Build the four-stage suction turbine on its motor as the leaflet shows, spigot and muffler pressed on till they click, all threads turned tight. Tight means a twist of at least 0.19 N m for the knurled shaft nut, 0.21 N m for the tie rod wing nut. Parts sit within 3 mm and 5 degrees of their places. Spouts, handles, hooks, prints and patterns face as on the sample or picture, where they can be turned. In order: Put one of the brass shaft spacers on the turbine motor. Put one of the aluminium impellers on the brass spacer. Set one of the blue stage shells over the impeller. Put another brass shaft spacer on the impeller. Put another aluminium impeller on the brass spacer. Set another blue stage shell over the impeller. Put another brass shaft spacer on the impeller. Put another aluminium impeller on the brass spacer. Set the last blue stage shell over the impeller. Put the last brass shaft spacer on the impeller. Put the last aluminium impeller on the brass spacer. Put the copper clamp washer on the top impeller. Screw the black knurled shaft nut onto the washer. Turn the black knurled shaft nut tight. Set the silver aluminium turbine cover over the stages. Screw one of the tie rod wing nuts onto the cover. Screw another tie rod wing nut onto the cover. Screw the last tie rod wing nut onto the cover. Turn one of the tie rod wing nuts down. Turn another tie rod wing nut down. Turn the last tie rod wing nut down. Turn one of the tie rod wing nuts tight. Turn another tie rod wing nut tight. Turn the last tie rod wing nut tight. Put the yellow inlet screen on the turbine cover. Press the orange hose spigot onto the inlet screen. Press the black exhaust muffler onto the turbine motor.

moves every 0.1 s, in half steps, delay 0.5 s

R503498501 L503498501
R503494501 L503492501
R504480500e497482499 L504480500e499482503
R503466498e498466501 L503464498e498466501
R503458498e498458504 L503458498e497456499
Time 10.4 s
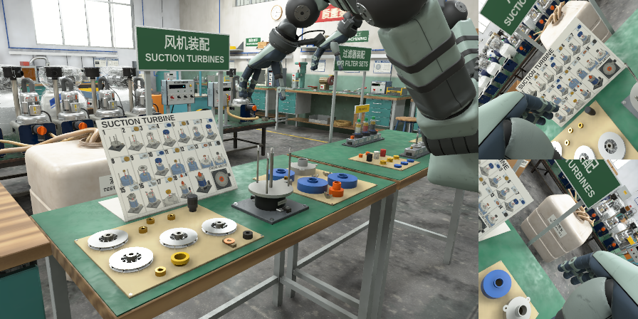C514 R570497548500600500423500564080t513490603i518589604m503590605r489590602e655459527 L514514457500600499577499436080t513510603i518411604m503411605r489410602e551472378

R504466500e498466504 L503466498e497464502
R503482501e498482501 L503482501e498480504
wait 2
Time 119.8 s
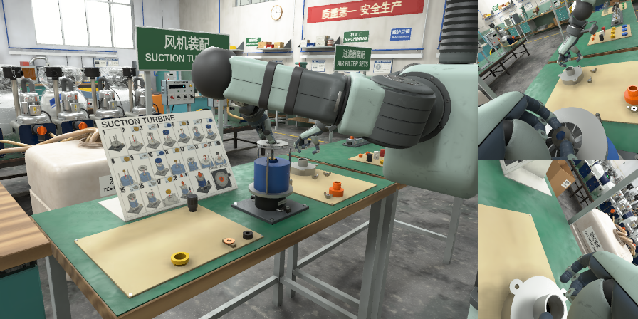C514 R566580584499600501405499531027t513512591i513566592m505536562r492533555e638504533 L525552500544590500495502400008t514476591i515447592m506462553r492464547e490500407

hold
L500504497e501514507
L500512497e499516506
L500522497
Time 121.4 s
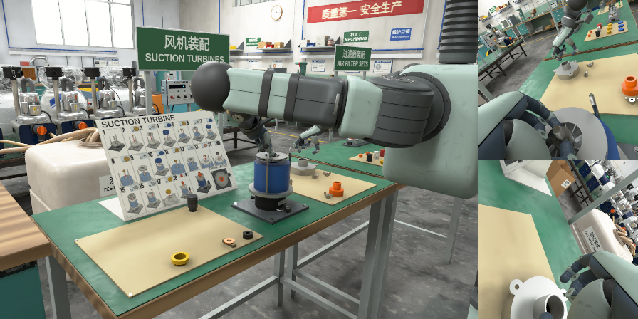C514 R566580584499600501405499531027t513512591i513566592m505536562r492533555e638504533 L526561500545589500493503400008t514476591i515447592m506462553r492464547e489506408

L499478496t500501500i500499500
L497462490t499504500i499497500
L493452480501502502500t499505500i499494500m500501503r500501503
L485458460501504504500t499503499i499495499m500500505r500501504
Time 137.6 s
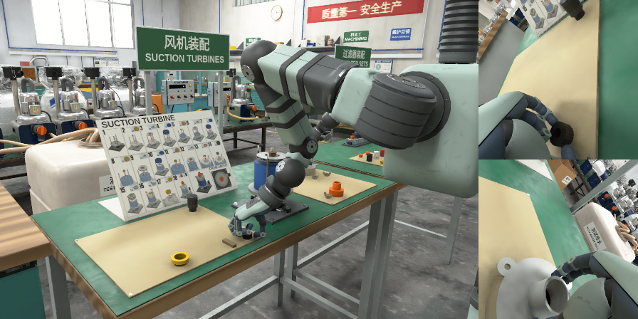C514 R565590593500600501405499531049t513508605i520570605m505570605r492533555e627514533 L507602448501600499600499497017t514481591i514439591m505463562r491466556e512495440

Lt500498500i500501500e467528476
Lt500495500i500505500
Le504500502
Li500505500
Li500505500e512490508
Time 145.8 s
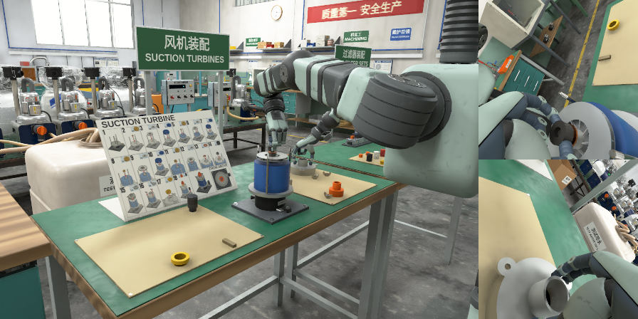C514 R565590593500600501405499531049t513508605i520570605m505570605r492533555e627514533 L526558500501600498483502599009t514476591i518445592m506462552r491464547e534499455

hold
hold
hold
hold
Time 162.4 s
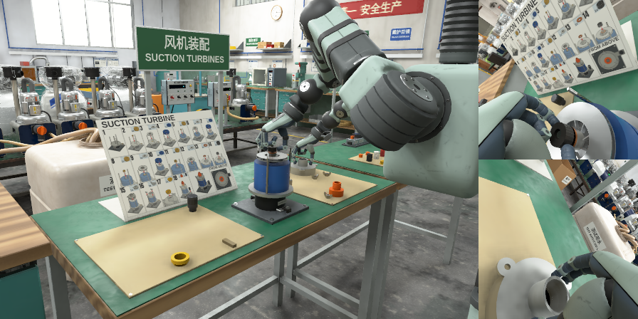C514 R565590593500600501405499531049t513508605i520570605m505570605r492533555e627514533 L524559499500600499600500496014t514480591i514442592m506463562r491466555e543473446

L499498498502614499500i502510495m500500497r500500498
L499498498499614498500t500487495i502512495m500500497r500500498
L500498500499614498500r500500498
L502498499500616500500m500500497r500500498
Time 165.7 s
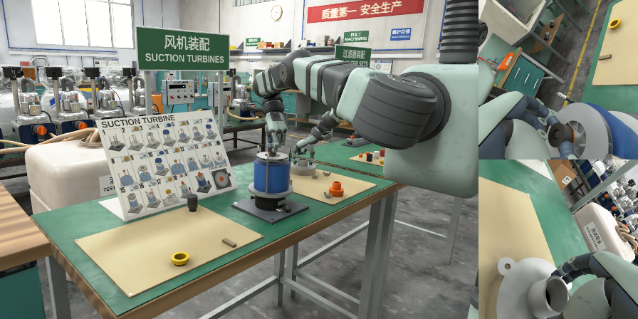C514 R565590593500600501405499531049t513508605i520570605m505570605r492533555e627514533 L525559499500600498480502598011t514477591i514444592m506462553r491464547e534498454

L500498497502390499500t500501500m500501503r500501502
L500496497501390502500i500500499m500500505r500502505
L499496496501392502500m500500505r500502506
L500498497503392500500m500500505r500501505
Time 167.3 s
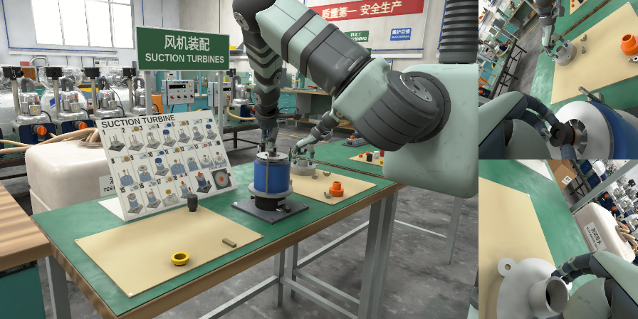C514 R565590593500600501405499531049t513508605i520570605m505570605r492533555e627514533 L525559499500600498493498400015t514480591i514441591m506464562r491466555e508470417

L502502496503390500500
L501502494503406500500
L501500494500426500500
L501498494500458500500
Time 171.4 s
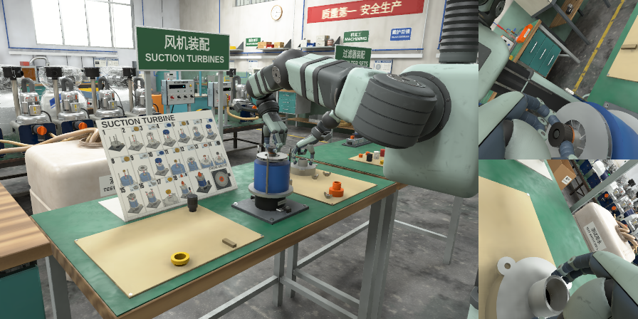C514 R565590593500600501405499531049t513508605i520570605m505570605r492533555e627514533 L525559499500600499462501593010t515477591i515444592m506463553r491464548e530499453

Lt501500500i500501500
Lt500501500i500499500
L502498496500490500500
L502498496500462500500t500502500i500499500
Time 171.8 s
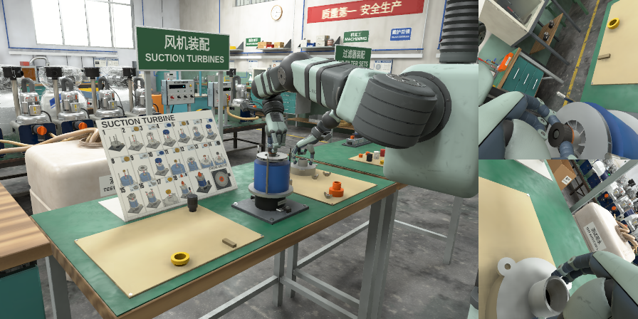C514 R565590593500600501405499531049t513508605i520570605m505570605r492533555e627514533 L525559499500600499482501598010t514477591i515444592m506463553r491464548e533500454

L502500496500432500500
L501498494501408502500t500502500i500499499
L501498494501396502500i500498499
L499496496503390500500i500499500
L499498496502390499500
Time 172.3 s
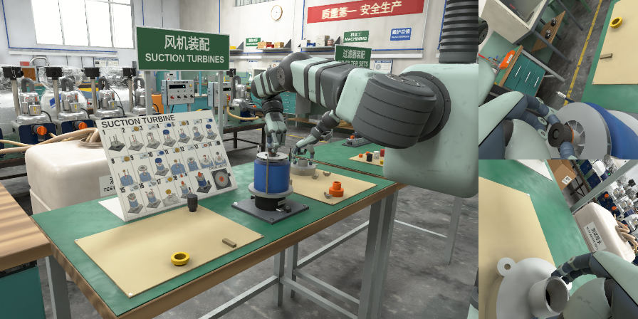C514 R565590593500600501405499531049t513508605i520570605m505570605r492533555e627514533 L525559500500600499477501597012t514478591i515442592m506463553r491464548e533500454

L500498497502390499500m500501504r500501503
L500498497500392500500i499500500m500501506r500502505
L500498497501392502500m500501506r500502506e453454425
L500498497503392500500m500500505r500501505
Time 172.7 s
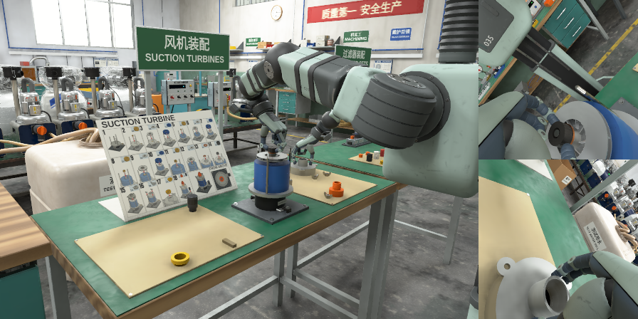C514 R564590593500600501405499531049t513508605i520570605m505570605r492533555e627514533 L525559500500600499421501562015t514480591i515441591m506463553r491464548e525495449

L497498497503390500500
L497498497501390502500m499500503r500500502
L500498497501390502500
L502498499501390502500
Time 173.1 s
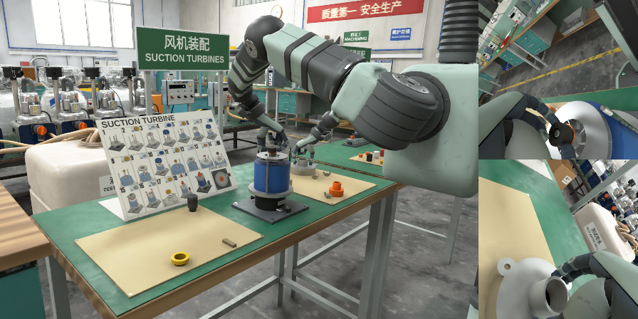C514 R565590593500600501405499531049t513508605i520570605m505570605r492533555e627514533 L525559500500600498401500488015t514480591i515441592m506464558r492466551e514483436

L500498497503390500500
L499498498503390500500
L499498498501390502500
L500498497501390502500e575480565
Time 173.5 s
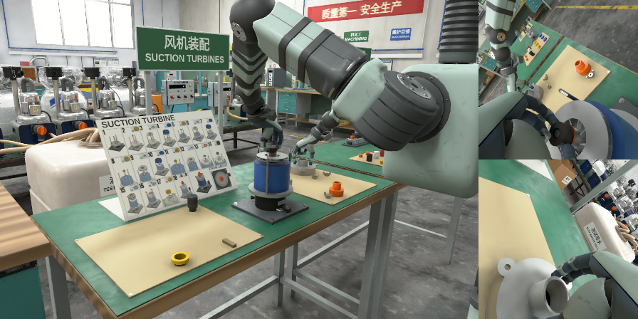C514 R564590593500600501405499531049t513508605i520570605m505570605r492533555e627514533 L525559499500600498439498421015t514480591i514441592m505464562r492466555e506475421

L502498499501390502500
L500498497503390500500
L500498497501388502500
L501500494500390500500
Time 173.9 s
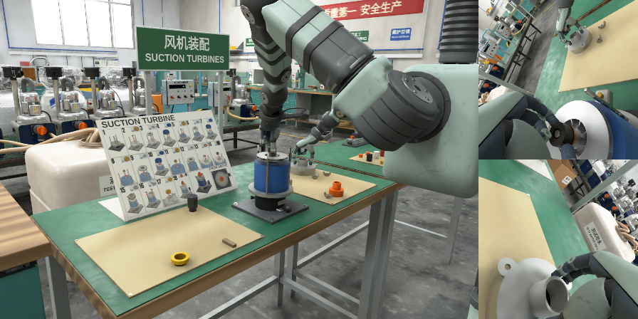C514 R565590593500600501405499531049t513508605i520570605m505570605r492533555e627514533 L524559499500600498512498401015t514480591i514441592m505464563r492466555e511468419

L502500496502406499500
L502500496502426499500
L501500494500458500500
L501500494500484500500
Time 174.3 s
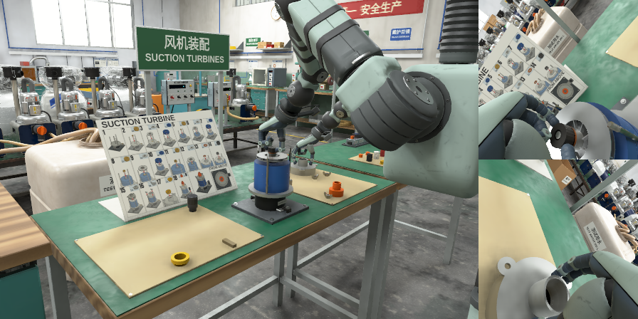C514 R565590593500600501405499531049t513508605i520570605m505570605r492533555e627514533 L524559499500600499578499438015t514480591i514441592m505464563r492466555e528465433

hold
hold
L500500497500504500500t500498500i500502500
L502500499500508500500t501495500i501505500
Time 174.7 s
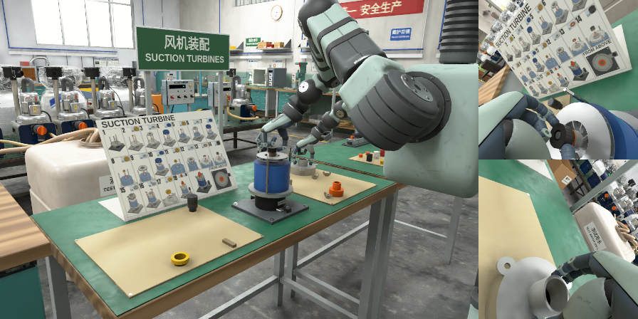C514 R565590593500600501405499531049t513508605i520570605m505570605r492533555e627514533 L524559499500600499600499494015t514480591i514441592m505464563r492466555e541471445

L500498497500518500500
L499498498500536500500t500501500i501505500
L497498497500568500500t500497498i500505498
L497498497500596500500t501487494i502513493m501500498r500500498e429468442
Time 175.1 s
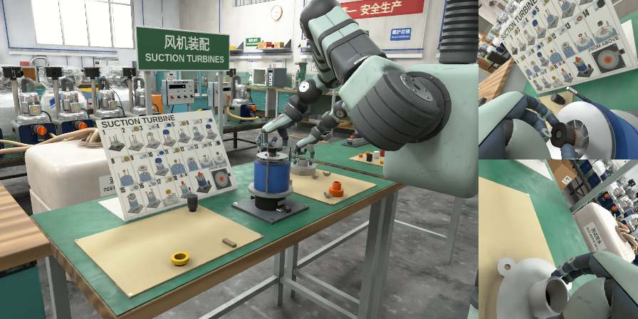C514 R565590593500600501405499531049t513508605i520570605m505570605r492533555e627514533 L524559499500600499600500497015t514480591i514441592m505464563r492466555e543473446

L499498496500610500500t502477488i504520486m501500497
L499498498500614500500t503476487i505521485r500500497
L499498498500614500500t502475485i505523484m500500497
L500498500499614498500t503475485m500500497r500500498
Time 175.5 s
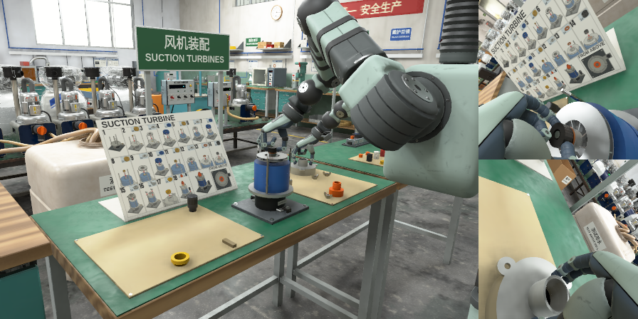C514 R565590593500600501405499531049t513508605i520570605m505570605r492533555e627514533 L525559499500600499598500478011t515478591i515445592m505464563r492466555e541470444

L500498500499616498500r500500498
L500498500502616499500m500500497r500500498
L502498499502616499500
L503498500500616500500i505524483m500500497r500500498e476544515
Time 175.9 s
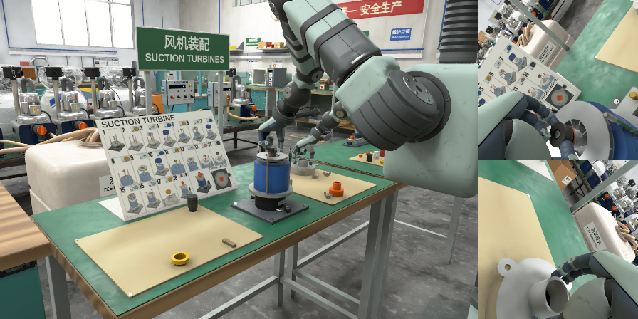C514 R564590593500600501405499531049t513508605i520570605m505570605r492533555e627514533 L525559499500600498554499416009t515476590i515445592m506464560r492466553e525465430

L503498500500616500500
L504498499502614499500
L503500497502614499500m500499499r500499498
L503500497500614500500
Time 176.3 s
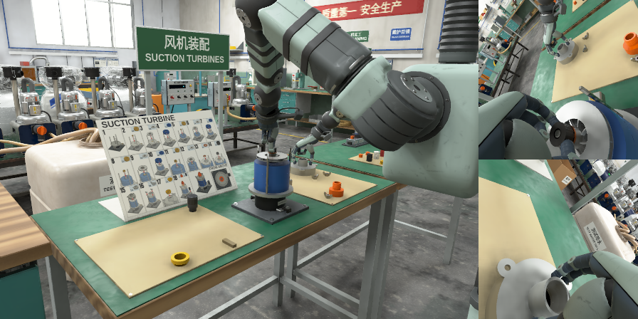C514 R564590593500600501405499531049t513508605i520570605m505570605r492533555e627514533 L525559499500600498476499403008t516476591i515445592m506464556r492466551e509469418

L503500497500616500500
L503500495500616500500
L503500495500614500500t501476485m500499499r500499499
L502498493498614501500
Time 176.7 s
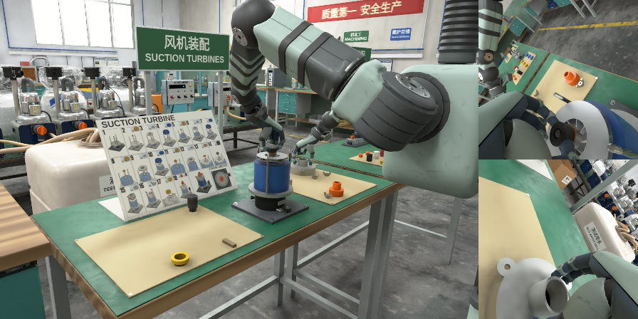C514 R564590593500600501405499531049t513508605i520570605m505570605r492533555e627514533 L525559500500600499412500452008t516476591i515445592m506464554r492466549e507477424

L502498493498614501500
L502498493498608501500
L499498493498578501500
L496500493500546500500t497477485r500499500e526516515
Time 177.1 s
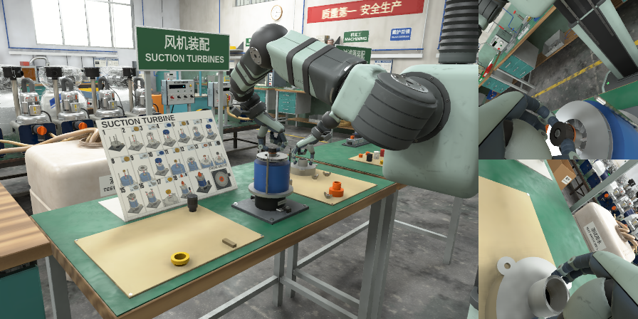C514 R565590593500600501405499531049t513508605i520570605m505570605r492533555e627514533 L525559500501600500405501531009t517476591i514445592m506463553r492465547e516487440

L495500491500528500500
L498500494500500500500t494478486i505524483
hold
hold
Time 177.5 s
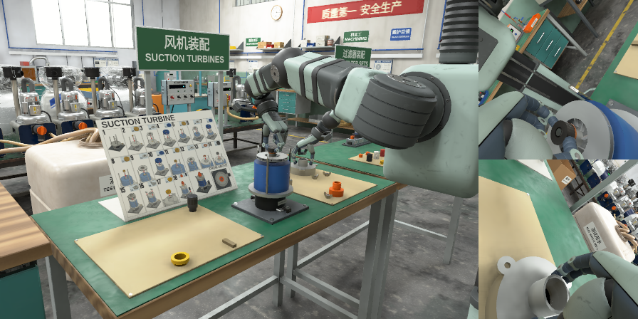C514 R565590593500600501405499531049t513508605i520570605m505570605r492533555e627514533 L526559500500600499454501589009t520475591i514445593m506462553r492464547e528498452

hold
hold
L501500494t494479486
hold
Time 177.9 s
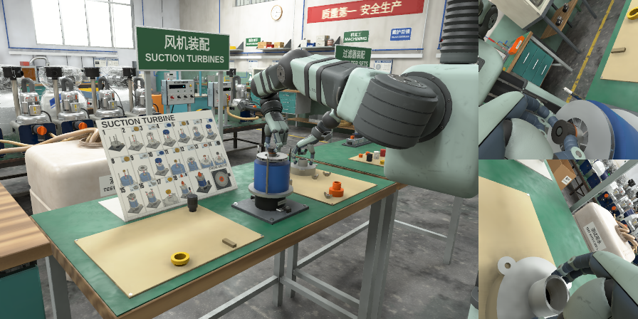C514 R565590593500600501405499531049t513508605i520570605m505570605r492533555e627514533 L526559500500600499464501593009t521475591i514444593m506462553r492463547e532498454

hold
Lt493479486
Li505524482
L501498494
hold
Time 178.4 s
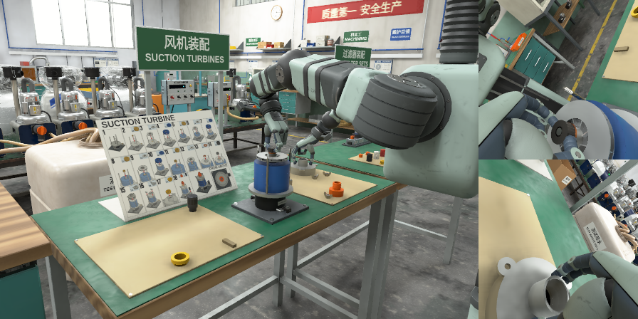C514 R565590593500600501405499531049t513508605i520570605m505570605r492533555e627514533 L526559500500600499463501593009t521475591i514445593m506462553r492463547e532498453

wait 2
Rt500503500i500498500m500497500 Lt497485492i504517490
Rt500506500i500494500m500494500 L499500496t498496498i501505498
Rt500509500i500491500m500491500 Lt500501500i500499500
Rt500505500i500495500m500495500 L501498494
Rt500504500i500495500m500495500 L501490494t500502500i500499500
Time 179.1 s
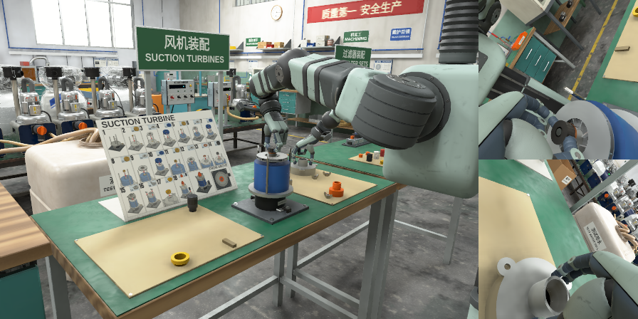C514 R565590593500600501405499531049t513508605i520570605m505570605r492533555e627514533 L526559500500600499462501593009t520475591i514445593m506462553r492463547e531498453

Rt500503499i500498499m500499499 L499480493i500499500
Rt501512498i500494499m500495498r500501498 L494476484t500504500i500496500
Rt501520495i499491498m500492497r500500497 L485478473500498500500i500496499
Rt501521495i499490498m500491497 L474486456500492500500t498503500i500498499m500501503r500501503
Rt502521495i499488498m500490497r500500498 L464492441502484499500t496501500m500500505r500501504
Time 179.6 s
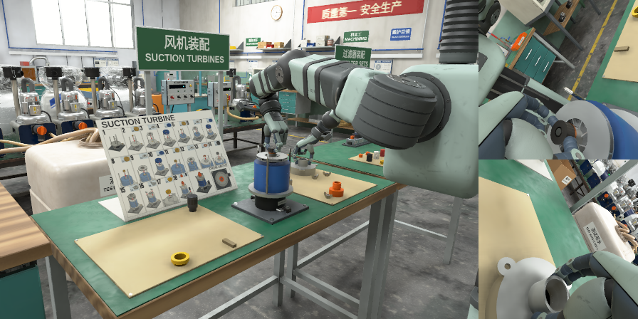C514 R565590593500600501405499531036t513514605i520563606m505563605r492533555e627514533 L526559500500600499463501593011t520476591i514443593m506462553r492463547e532498453

Rt501514498i499491499m500493499r500500498 L458502431502474499500t495500499i500501499m500500505r500501504
R501494494r500500498 L458508431500468500500i500501499m500500505r500501505
R501488494r500500498 L462514435500464500500m500501504r500501504
R501478494t502515497r500500498 L467516444500462500500t499500500i500501500m500501504r500501504
